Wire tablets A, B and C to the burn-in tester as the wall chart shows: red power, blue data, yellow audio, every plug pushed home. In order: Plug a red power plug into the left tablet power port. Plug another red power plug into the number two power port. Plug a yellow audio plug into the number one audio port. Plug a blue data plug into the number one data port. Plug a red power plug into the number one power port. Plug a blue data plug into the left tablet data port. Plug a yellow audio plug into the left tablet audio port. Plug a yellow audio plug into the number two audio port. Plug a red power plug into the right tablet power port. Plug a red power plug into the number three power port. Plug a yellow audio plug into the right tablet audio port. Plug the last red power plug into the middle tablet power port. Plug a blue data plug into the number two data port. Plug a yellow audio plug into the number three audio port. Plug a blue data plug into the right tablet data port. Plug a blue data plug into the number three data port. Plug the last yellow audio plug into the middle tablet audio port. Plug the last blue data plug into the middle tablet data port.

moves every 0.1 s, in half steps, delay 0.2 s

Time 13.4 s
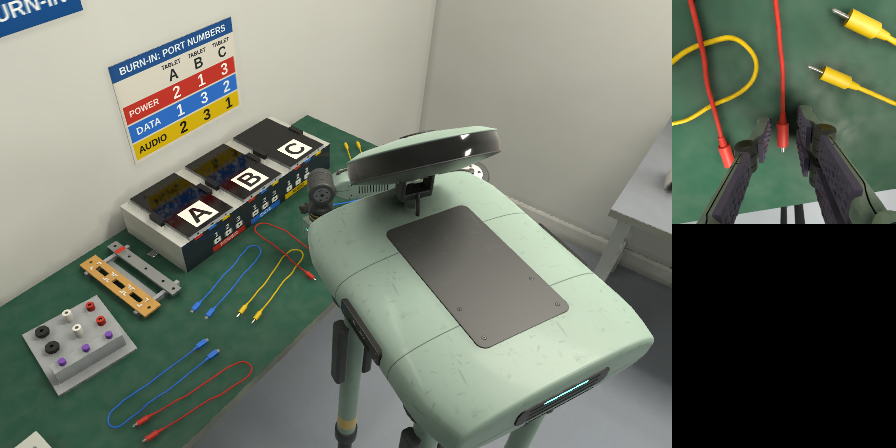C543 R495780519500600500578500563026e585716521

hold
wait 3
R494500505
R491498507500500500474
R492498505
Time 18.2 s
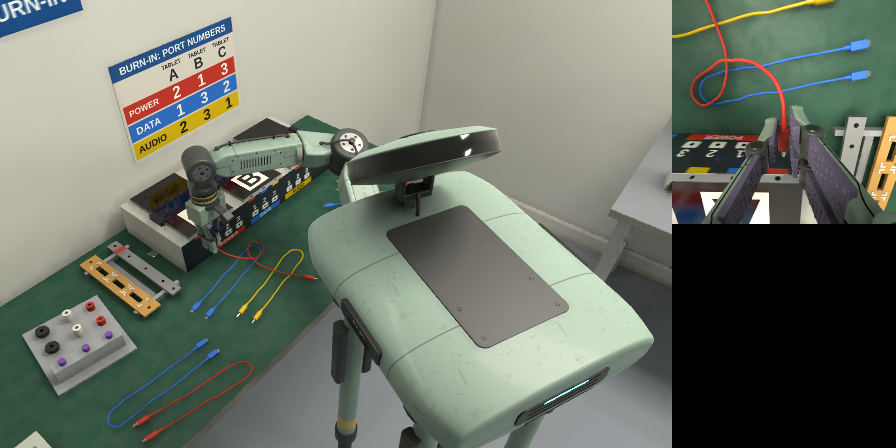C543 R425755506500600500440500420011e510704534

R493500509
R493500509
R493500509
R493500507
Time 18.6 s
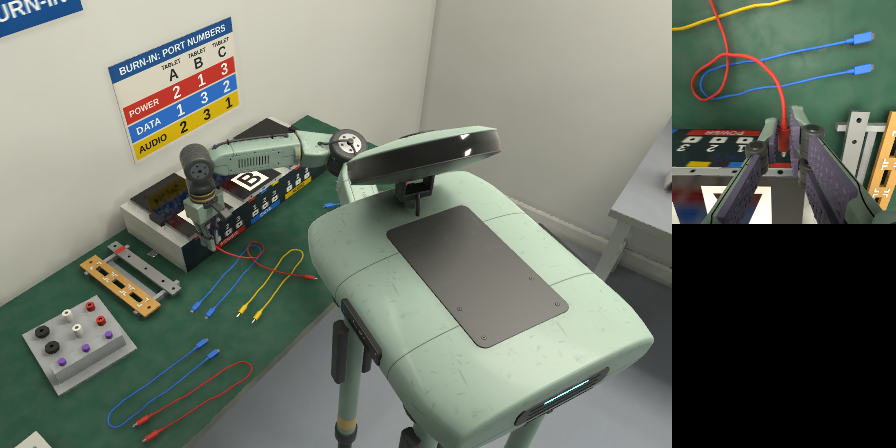C543 R423755508500600500440500420011e509704534

R493500509
R493500509
R493500509
R493500509e496494496
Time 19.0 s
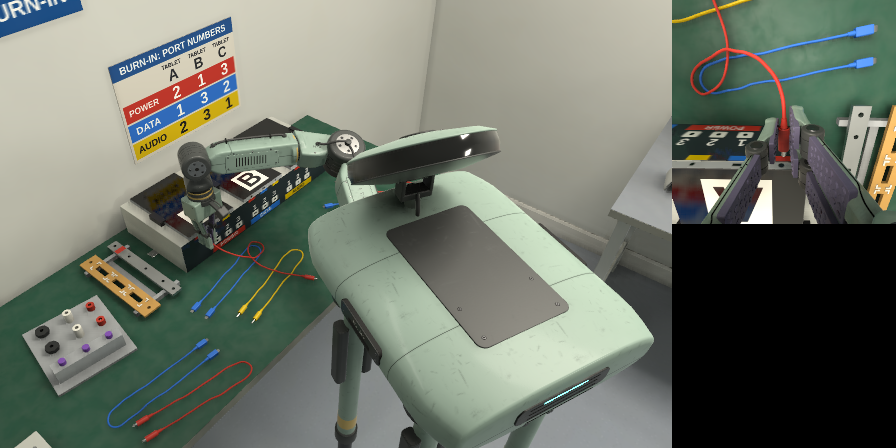C543 R422755510500600500440500420011e508705534

R493500507
R492498505
R492500505
R493500507
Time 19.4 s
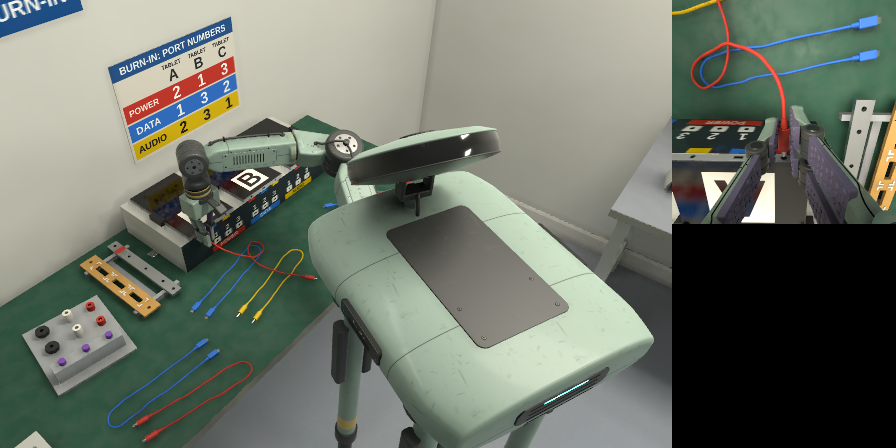C543 R420755511500600500440500420011e507704534

R491500507
R489500509
R487500511
R485502511
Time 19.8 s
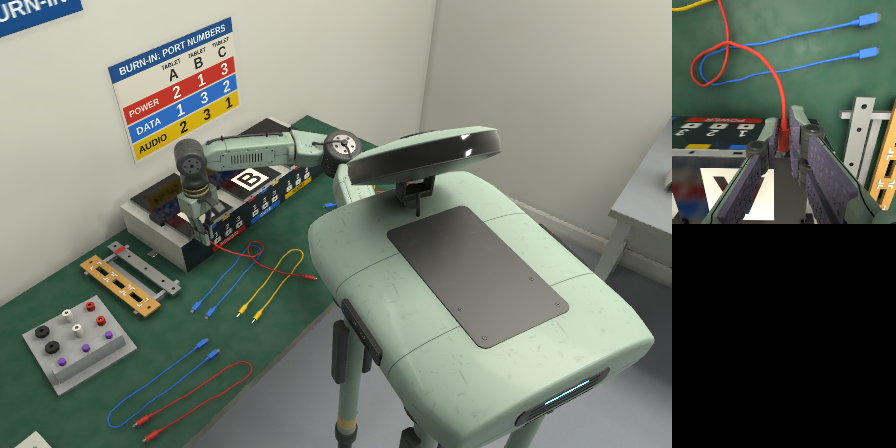C543 R419755512501600499440500420010e506705533

R483502514502502504500
R485502511
hold
hold
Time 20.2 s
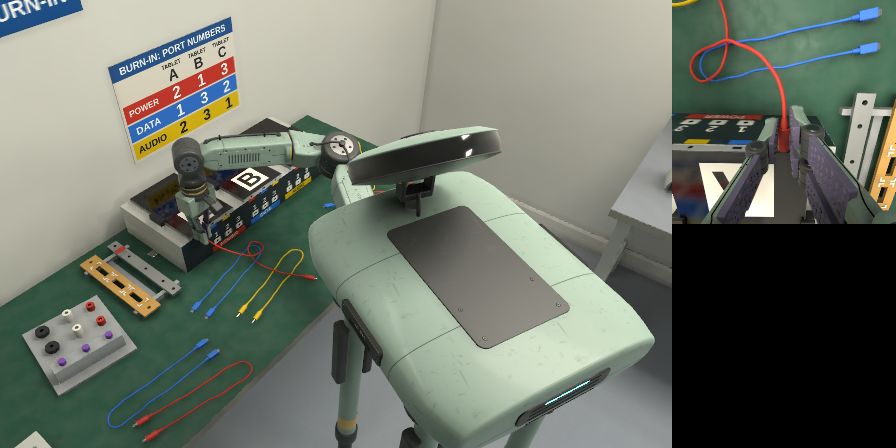C543 R418754513502600499440500420010e504705533

R494502505
R500502502502500504516
R500500500
hold
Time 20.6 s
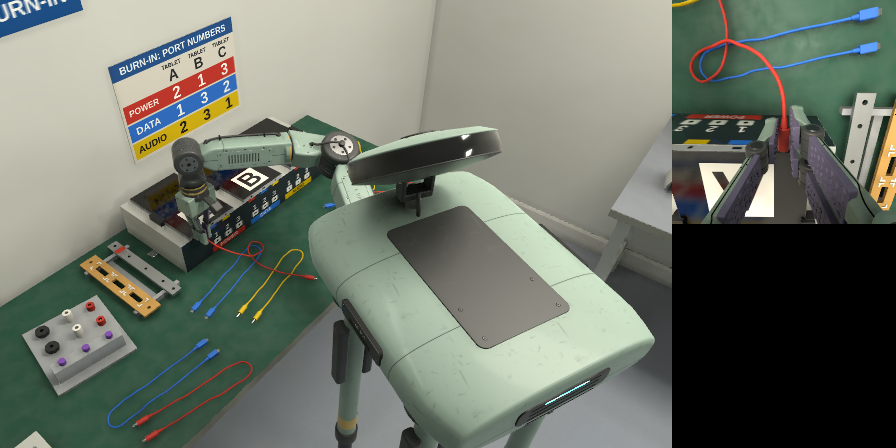C543 R418755513501600500440500420012e505705533

hold
R504496500
R518474496500496500500
R533452491500486500500
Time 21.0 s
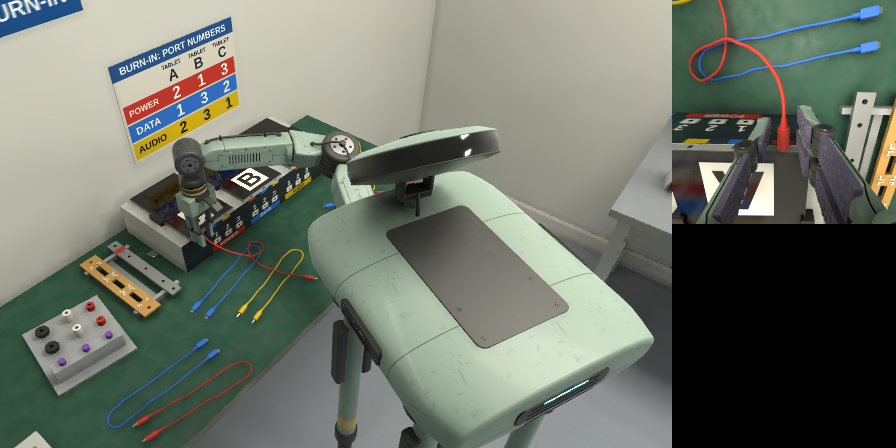C543 R418754513500600500440500420027e505705533

R547460490500458502500e541486505
R555480491500430500500e547508514
R559494491500416500500e546524518
R559500491500414500500e544530518
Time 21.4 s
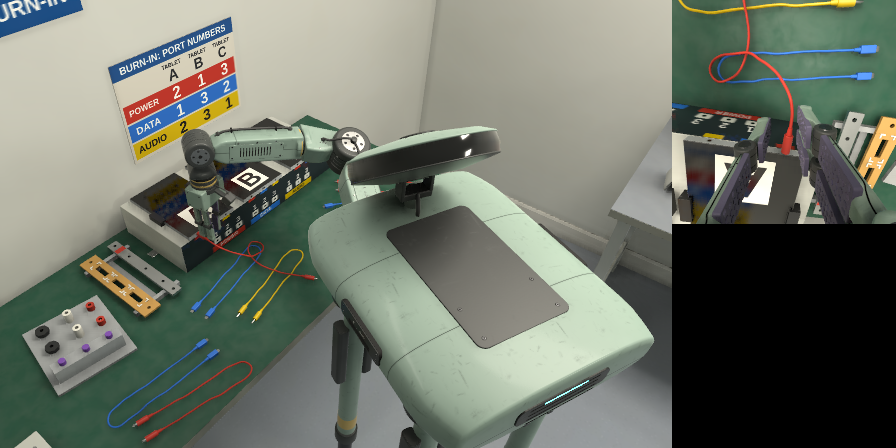C543 R428747511499600500467500406027e514703535

R561502491500416498500e542532516
R561502491500416498500e547516510
R559500491500416498500e553504505
R561500491500414500500e556498501
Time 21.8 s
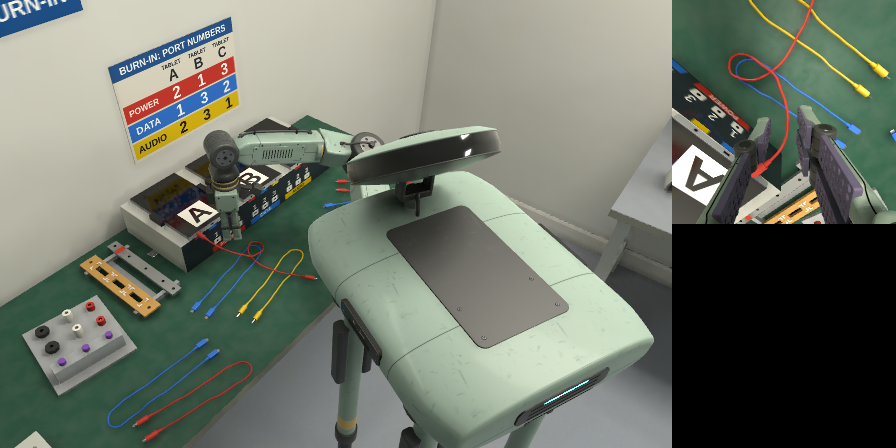C543 R441747509499600500530500405027e524709538

R559500491498416500500e556500499
R560500493498416498500e556496495
R561500491500414498500e552506498
R559500491500414500500e554502493
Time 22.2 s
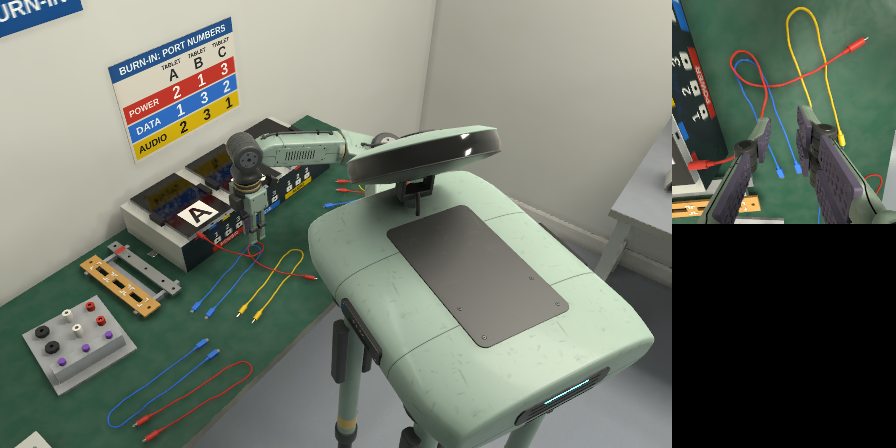C543 R454747507499600499582500442027e537708538

R559502491500414498500e561490487
R559502491500416498500e557496487
R557504491498416500500e557504487
R558512493498418498500e561500483
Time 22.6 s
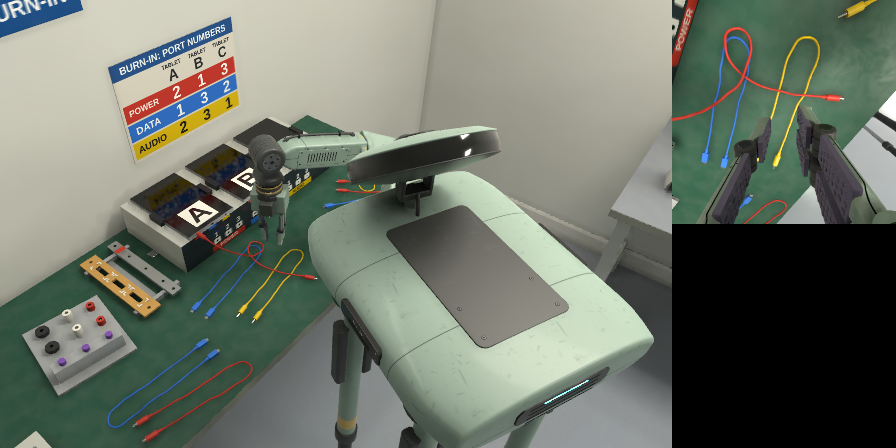C543 R468747505500600499600500504027e550708536

R554522493500418498500e553510485
R547532492500416500500e547516486
R538544493500412500500e541518488
R526552496500416498500e524530500
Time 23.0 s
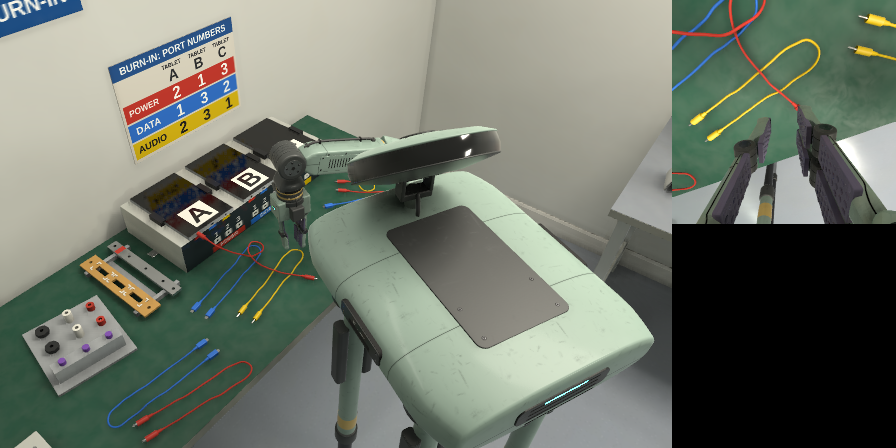C543 R480751503501600499578500563027e562711532

R512558499500420498500e514526503
R504558500500432498500e505526506
R502534500500460500500e500520504
Re500510502
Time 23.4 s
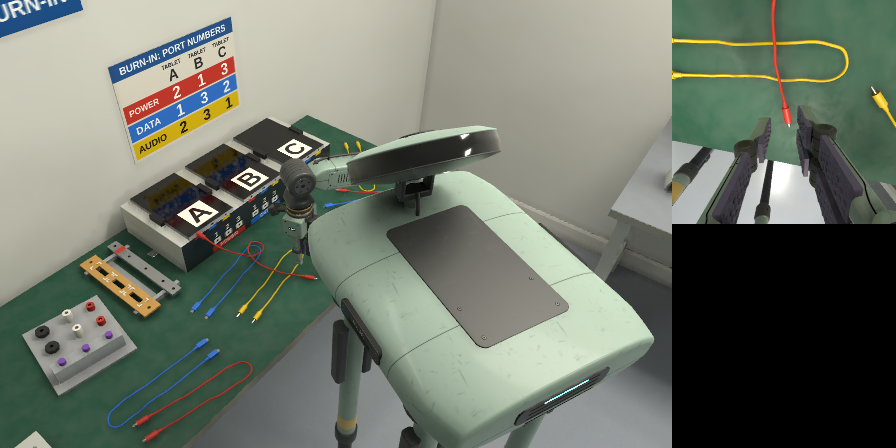C543 R483764503502600500530500595027e566716533

hold
hold
R502524500500500500500
R506548499500498502500
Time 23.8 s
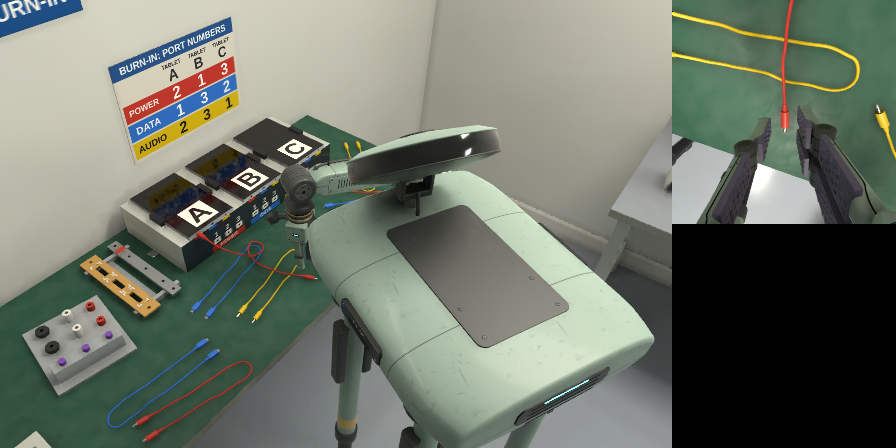C543 R483765502502600500524500597027e566718533

R506554501
R504546500500498502500e510520497
R500538500
R500530500502500502473
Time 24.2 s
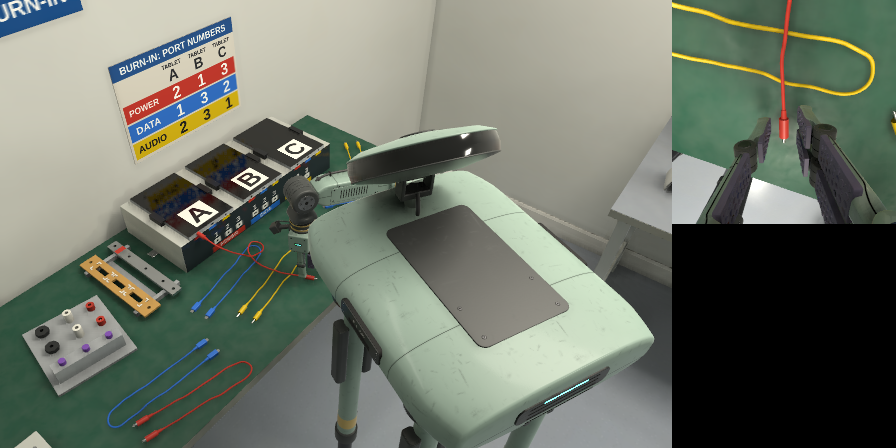C543 R484776502501600499523500597027e568724533

R500518500
R500504500500500500500
hold
hold
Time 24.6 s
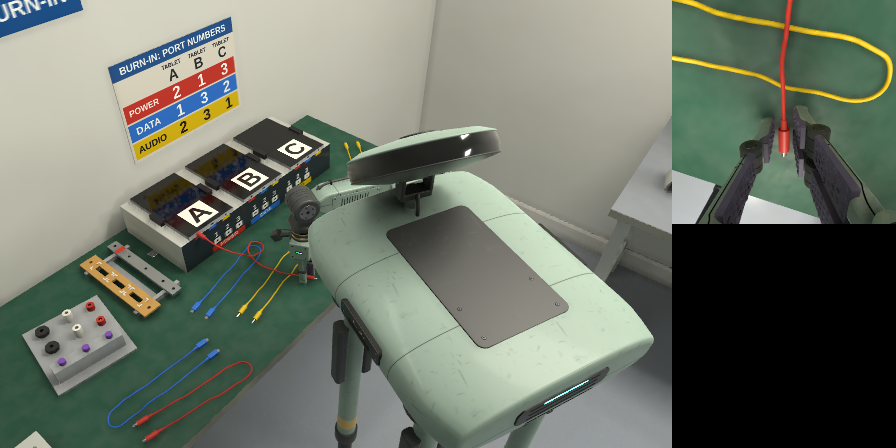C543 R484780502500600500522500597012e569726533

hold
hold
hold
hold
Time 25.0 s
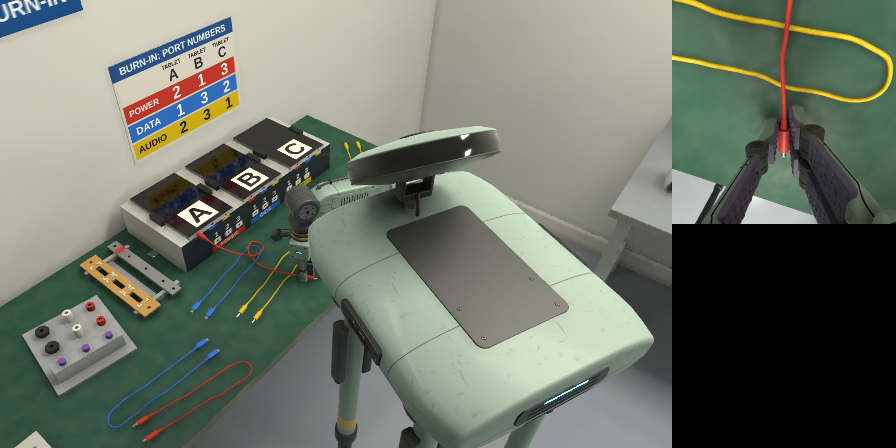C543 R484780502500600500522500597011e569726533

hold
R496474502500510500500
R489448507500524500500
R483454510500546500500e486452497
R477472512498568498500e484450497
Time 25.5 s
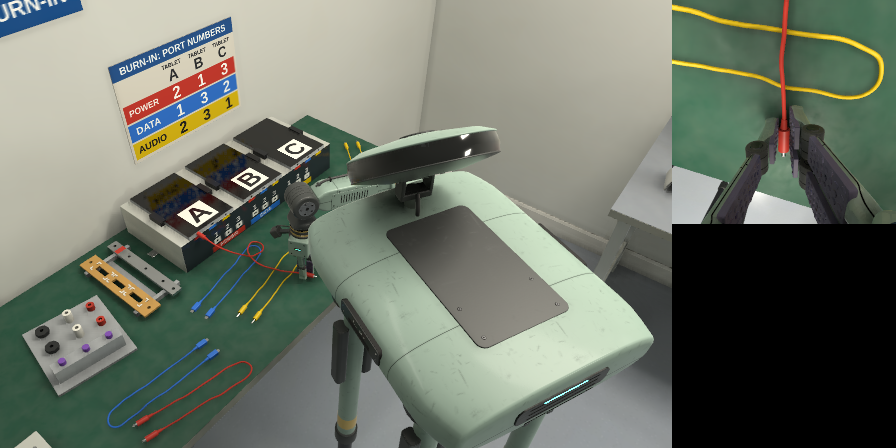C543 R483774503500600500531500595010e568723533

R473484514498576500500e484458497
R471488517500578500500e480460498
R469492517500578500500e478458496
R467494517500580500500e480458496
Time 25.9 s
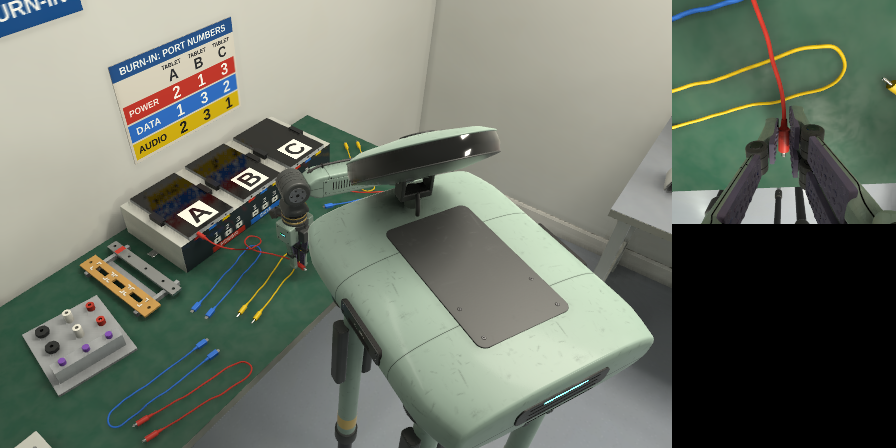C543 R477769506501600499576500565010e564713533

R469496517500580500500e476474500
R469496517498578500500e475502510
R469498517498578500500e479498508
R469500517500578500500e477498508
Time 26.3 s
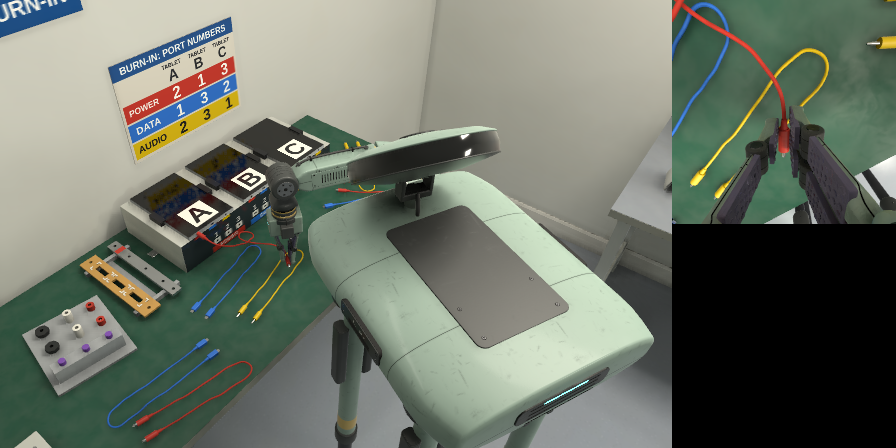C543 R470768510500600498599500510010e558708533

R469500517502578500500e475504510
R469500517500578500500e476492504
R469500519500578502500e476502506
R467500517500580502500e477510510
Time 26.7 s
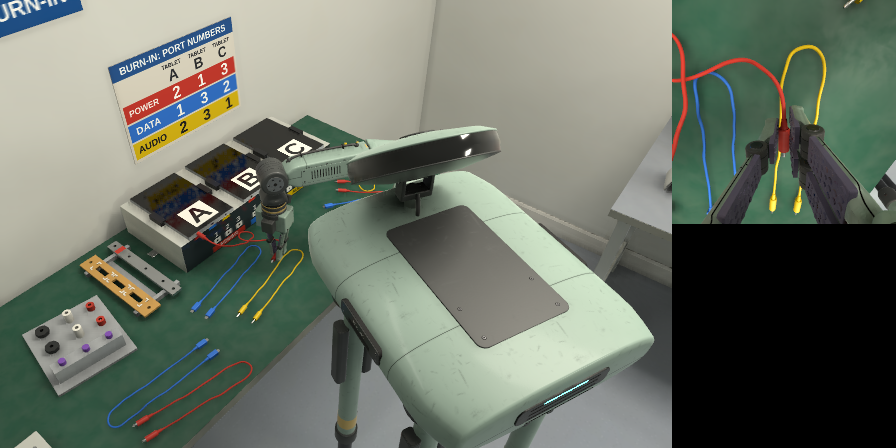C543 R464768514499600498588500453010e552707535

R469500517500578502500
R469500517500580500500e475506508
R469500517500580500500e473508508
R467502517500576502500e476488500
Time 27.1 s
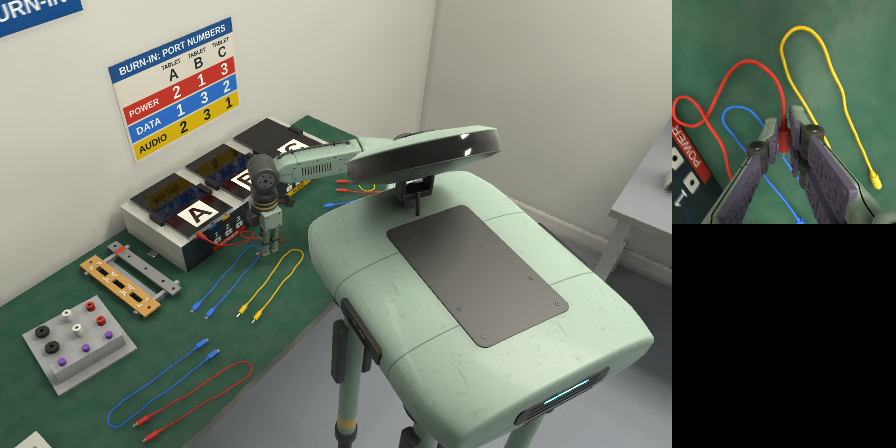C543 R457768518498600499545500411010e547708536

R468500519500578502500e474502504
R469500517500578502500e473512508
R469502519500580502500e472496502
R469502519500578502500e470500503
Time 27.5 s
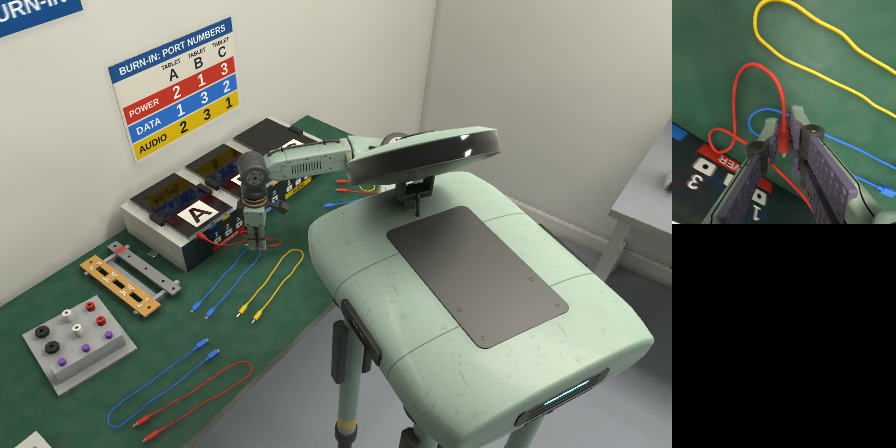C543 R450769521497600500487500401010e541709538

R462506521500564502500e463522509
R456512528500544500500
R458516530502524500500
R464514527
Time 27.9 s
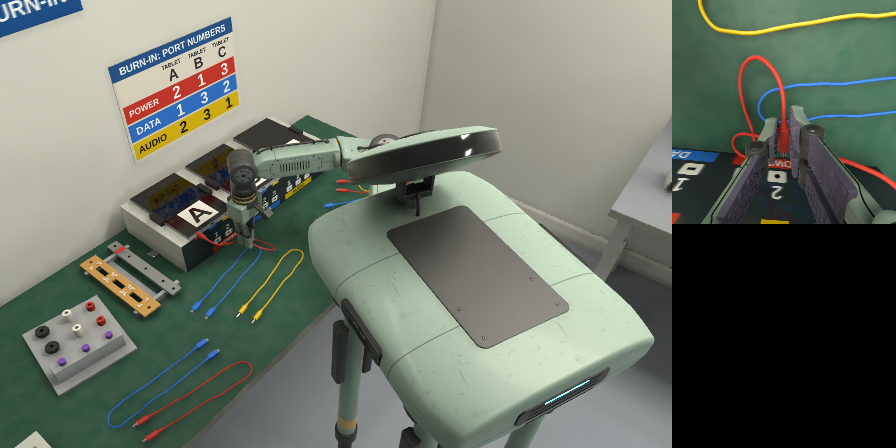C543 R441770527497600502443500418010e533711539

R481510516
hold
R500500500
hold
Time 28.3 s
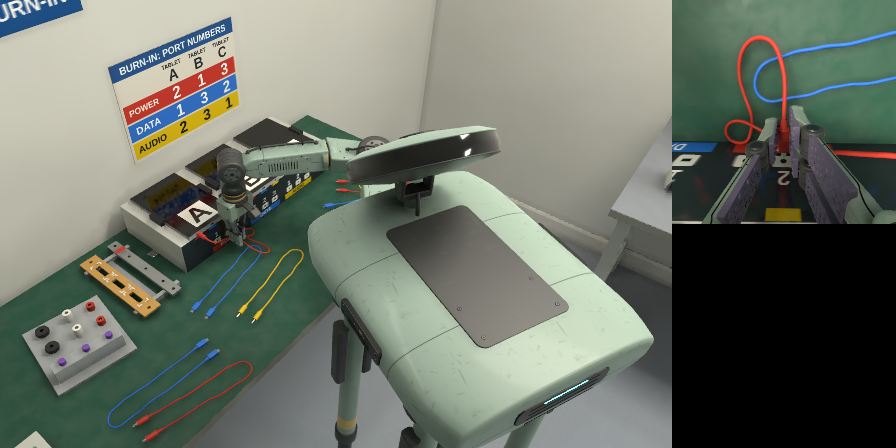C543 R437772530497600503440500420010e528712539

hold
R498498502
R496496504
R494498505
R492500505
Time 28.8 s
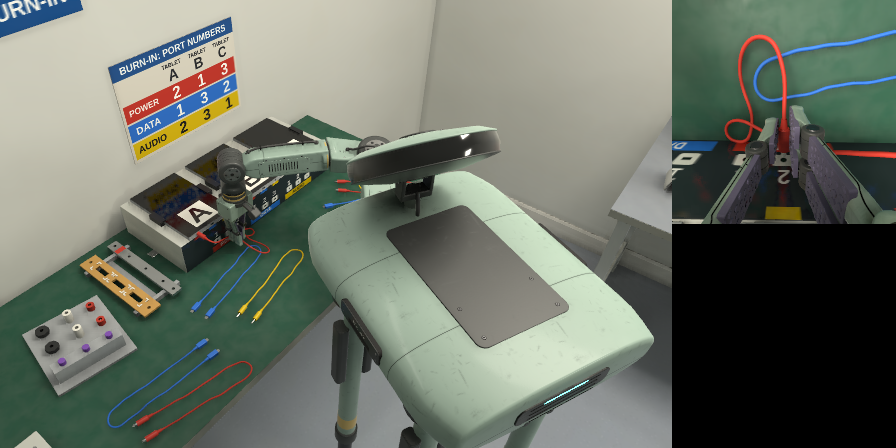C543 R436772531497600503440500420010e528712539

R493500507
R493500509
R491500509
R489500509
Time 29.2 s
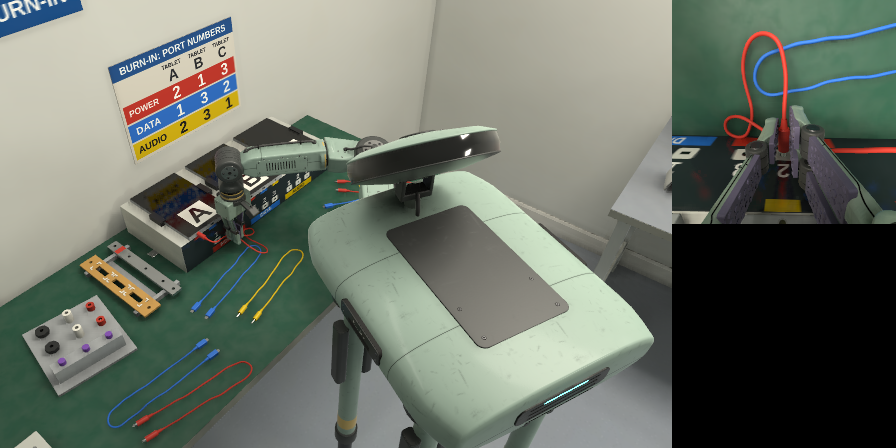C543 R435772531497600502440500420011e527713539

R487500511
R487500511
R485500513
R483500514
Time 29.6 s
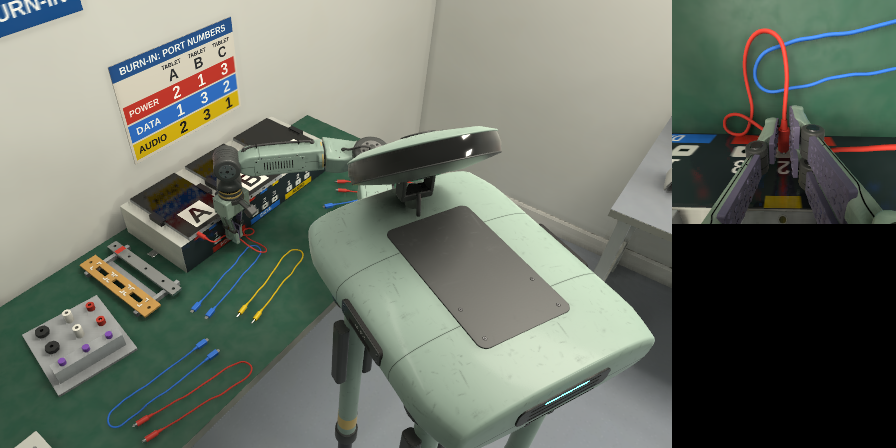C543 R434772532498600502440500420010e525713539

hold
R489500511
hold
hold
R495500506
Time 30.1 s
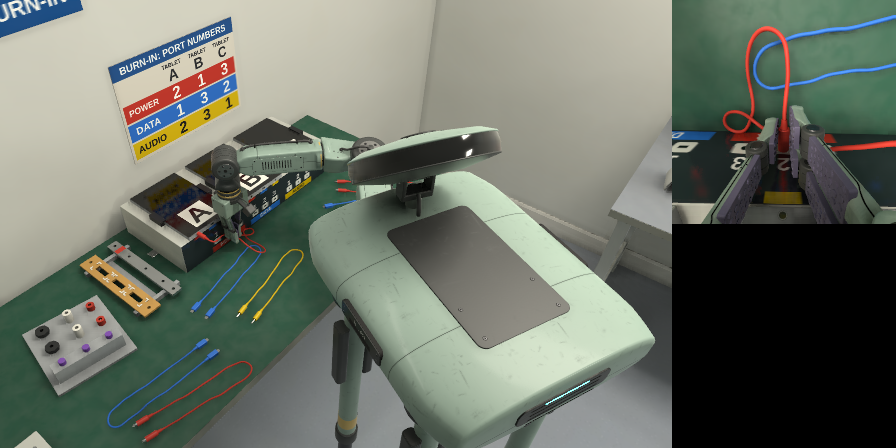C543 R433772533499600502440501420010e524713539

R500500502502502504516e512492499
R502500500
hold
hold
hold
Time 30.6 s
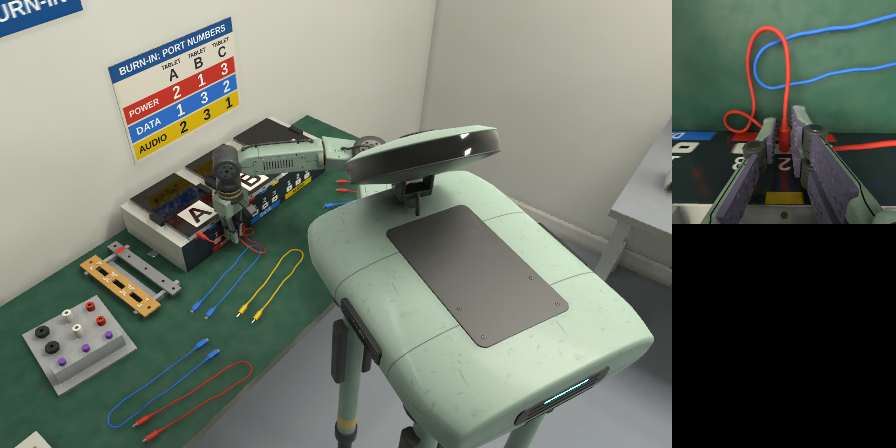C543 R434772533497600503440500420021e525712539

hold
R500494500
R500470500
R502442498498500500500
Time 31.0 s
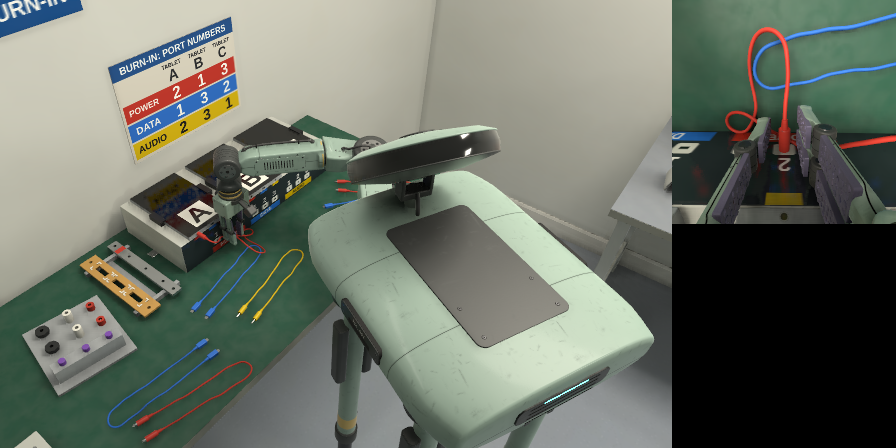C543 R434771533497600503440500420027e526712539

R505422492e505464488
R509416483500494500500e505458486
R514430453500474500500e505470490
R519452420498452498500e505484494
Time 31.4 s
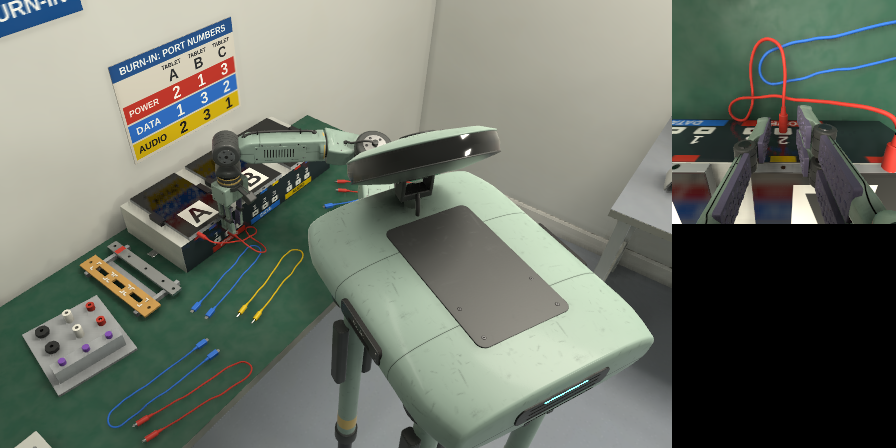C543 R435756531496600502441500419027e526705537

R522478404500432498500
R523494396500416498500
R525500393498412498500e485518507
R525502391498410498500e476516506
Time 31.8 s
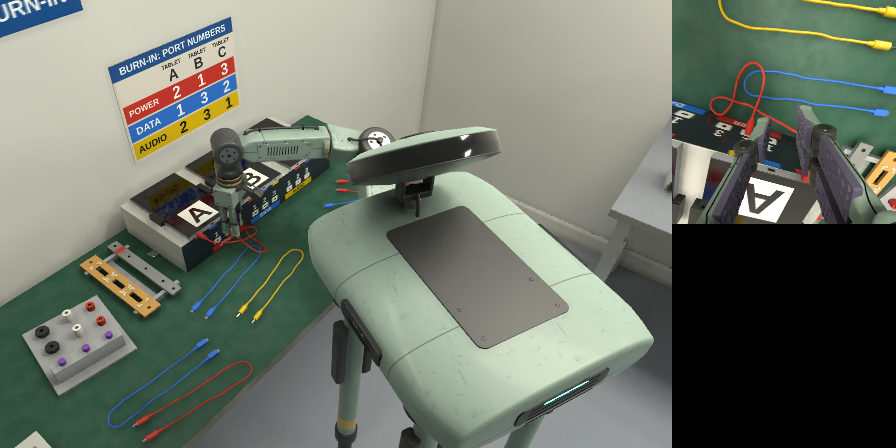C543 R439749511496600501485500401027e526705537

R525504391500410498500e466518505
R525512393500410498500e456524504
R522530404498414498500e450534504
R519552416498416498500e450546506
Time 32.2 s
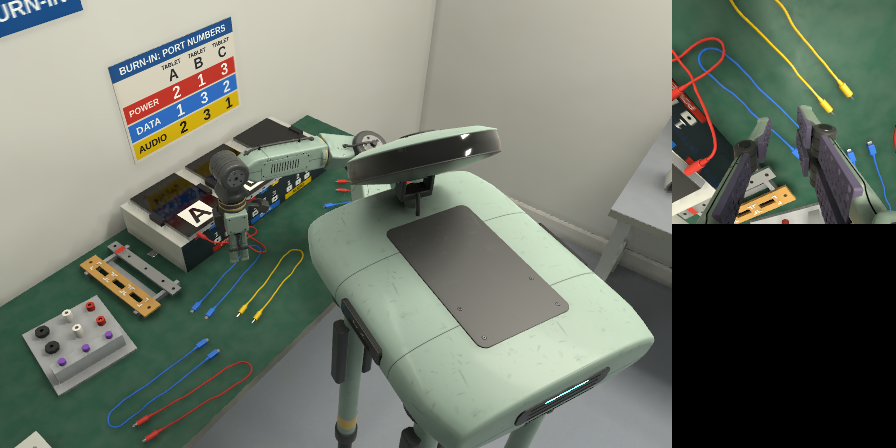C543 R445750488498600499550501413027e520708538

R512566449500428498500
R506566479500446500500
R501542494498470500500
hold
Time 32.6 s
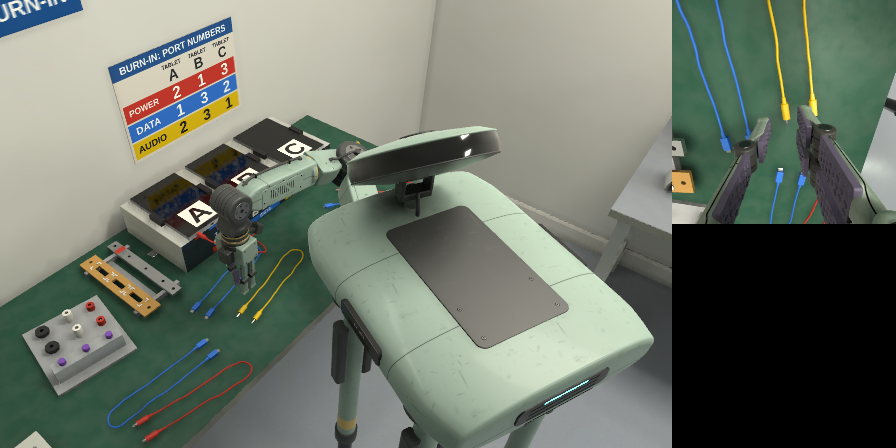C543 R447763476499600499588500452027e511719539

hold
R500500500500500500500
R500504502
R500524502
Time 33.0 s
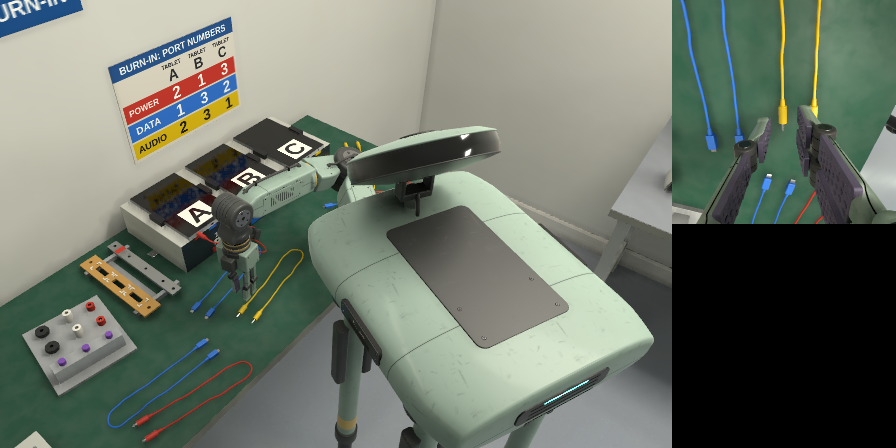C543 R447765476499600498590500456027e511721539

R500546504502498500500
R498554504
R500548502502498500500e500516502
R500538500
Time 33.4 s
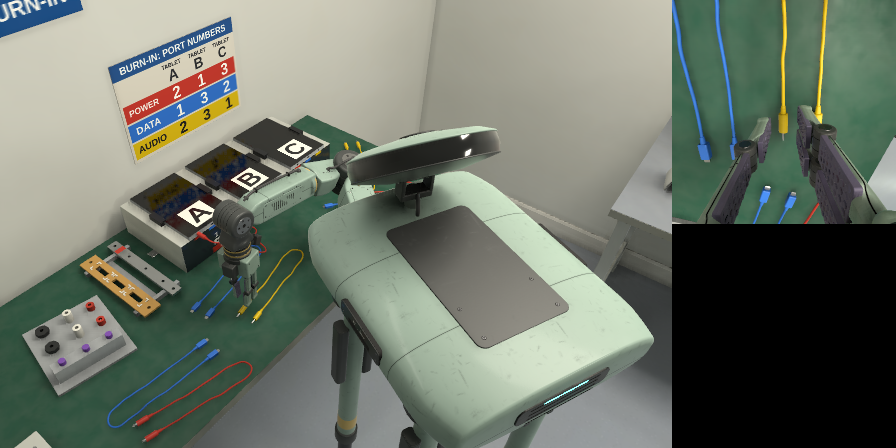C543 R447773476500600499590500457027e511725540

R500530500502500500473
R500518500
hold
hold
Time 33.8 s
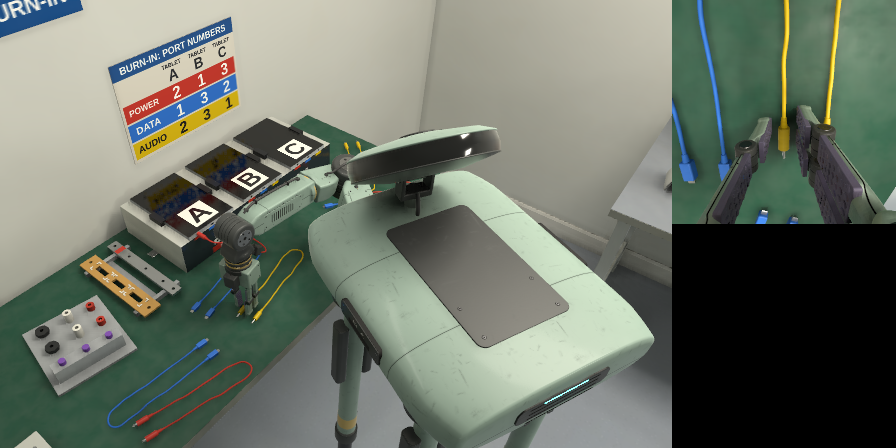C543 R447780476500600500590500457019e511727540

hold
hold
hold
hold
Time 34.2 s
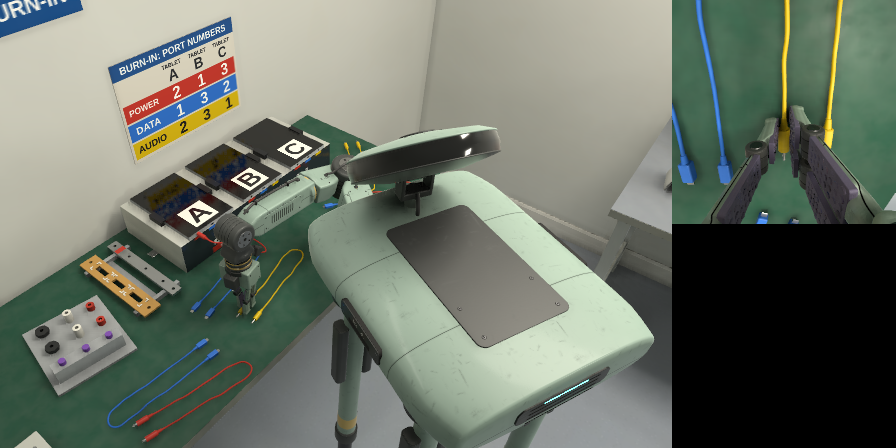C543 R447780476500600500590500457011e511727540

hold
hold
R503468506500504500500
R505436516500508500500
R516430541500518500500
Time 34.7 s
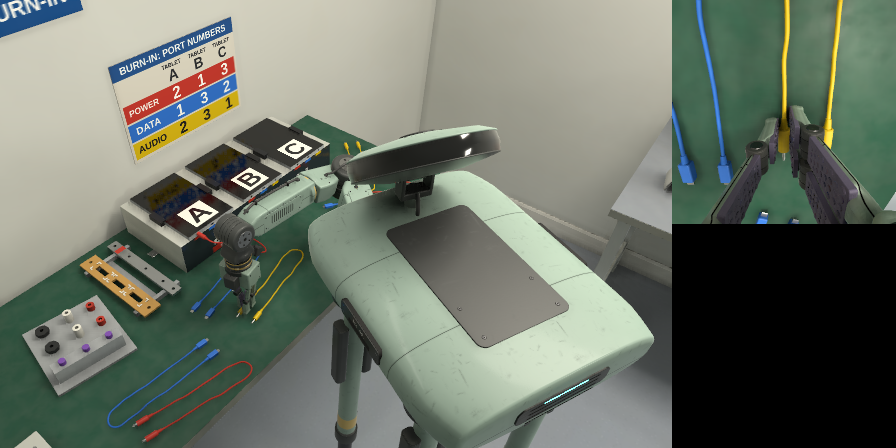C543 R447779477500600500590500457010e511726540

R524438568500530498500e571462504
R532452588500534498500e598444498
R537462601500536500500e606456493
R537472603500536500500e596484494
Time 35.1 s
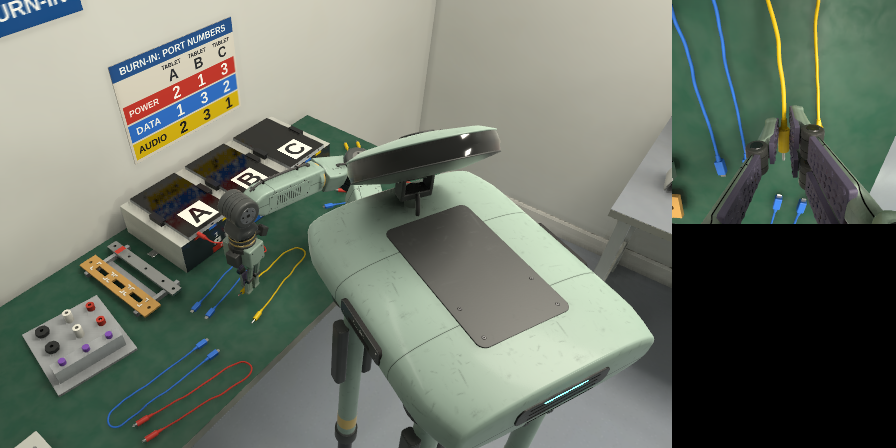C543 R451765488500600500582500442010e526717540

R537478607500536500500
R538482609502542498500
R537486607502546498500e572468478
R538494611502552500500e570458472
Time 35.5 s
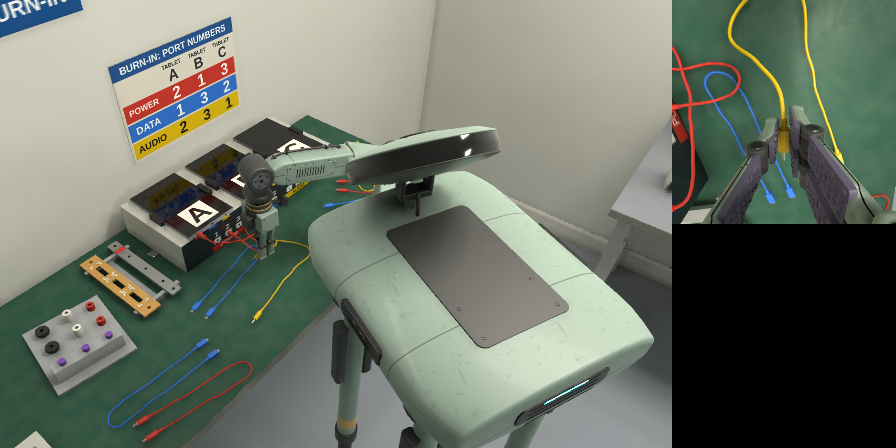C543 R460759511500600499563499422010e546716539

R538502611502558500500e556476477
R534514610502568500500e539496487
R531524608502574500500e527504492
R531528602502576500500e520506494
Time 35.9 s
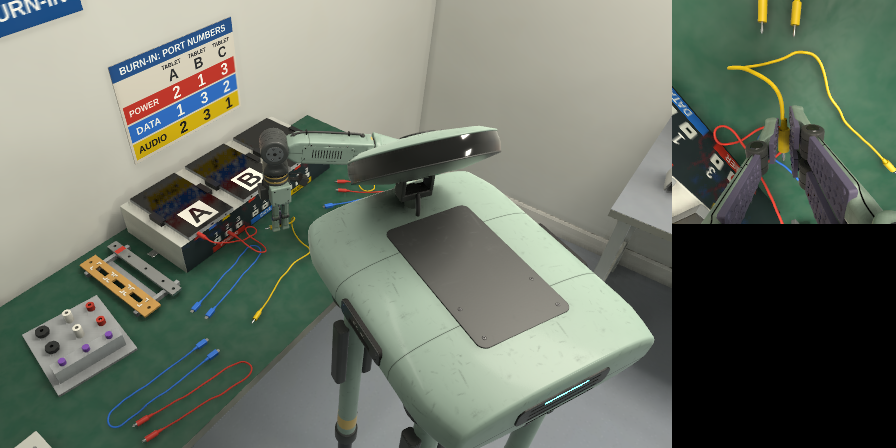C543 R468758535500600499526499403010e558711534

R529530598502576500500e516502495
R527530600502574500500e504504500
R527526602502568500500e498506502
R525522598502548500500e491510507
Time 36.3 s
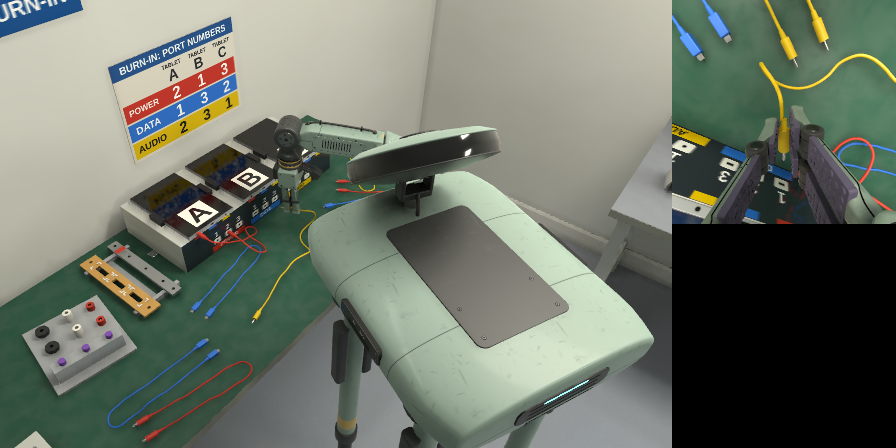C543 R475764557500600499468499405010e561712533

R516518587502526500500e483512510
R498524564502512500500
R481528536
R481520512
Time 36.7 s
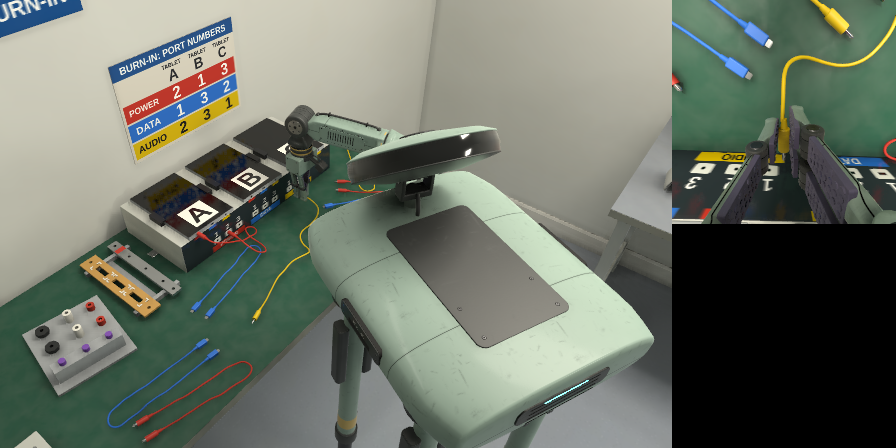C543 R480768578500600499440499420010e558715535

hold
hold
hold
hold
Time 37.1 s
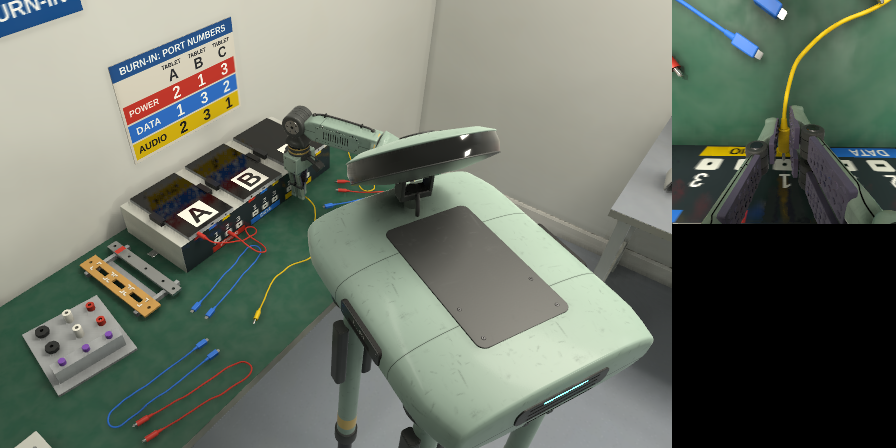C543 R477772581500600500440500420010e556716536

hold
R498500500
hold
hold
hold
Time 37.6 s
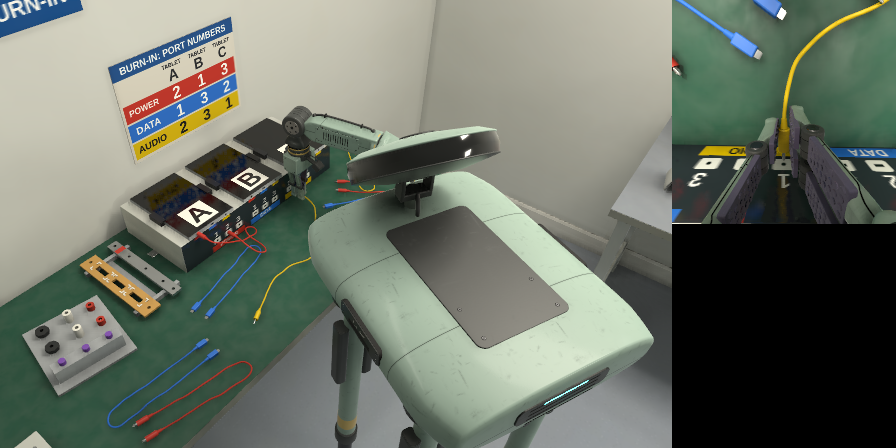C543 R477772581500600500440500420010e555716536

R498500500
hold
R496500502
R493500507
R491500507
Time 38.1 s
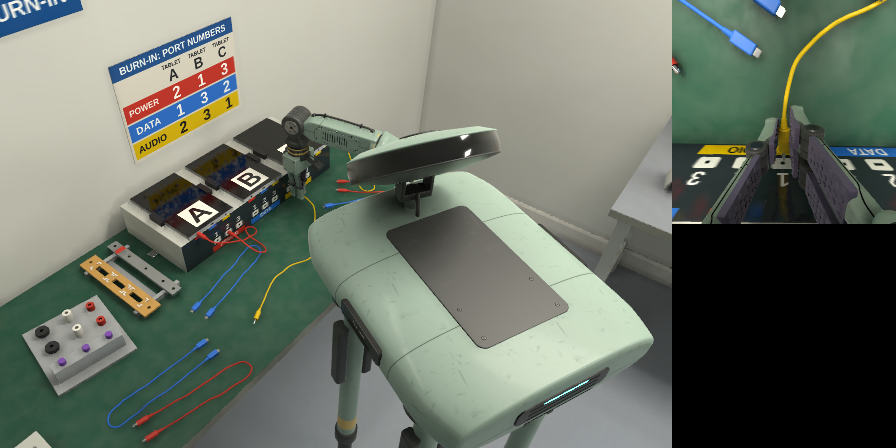C543 R476772581500600500440500420010e555716537

R491502507
R491500507
R489500507
R487502509
